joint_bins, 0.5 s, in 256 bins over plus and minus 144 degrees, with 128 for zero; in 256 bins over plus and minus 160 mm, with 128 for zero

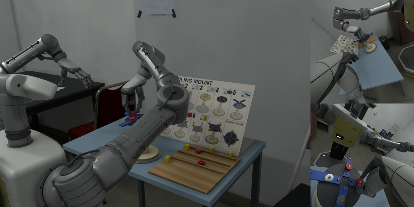R joints 104 24 -55 67 136 -107 -73, 554 78 188, 0 -1 -100, -90 43 0, 8, tips 16 33 134, 17 68 135, 7 48 77, -11 43 68. L joints 81 99 -47 95 136 -91 -39, 509 449 234, 0 -1 -100, -36 93 0, 104, tips 6 35 118, 25 -136 118, 7 -137 118, -12 -138 114. Torso joints 474. Base. Camera -252 -830 611, 68 66 -31, 68 -73 -5

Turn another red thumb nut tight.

131 144 117 153 119 163 173 0 128 129 128 128 128 128 128 128 124 128 129 123 128 128 128 128 128 128 128 255 128 128 128 128 128 128 128 128 128 128 128 128 129 128 128 128
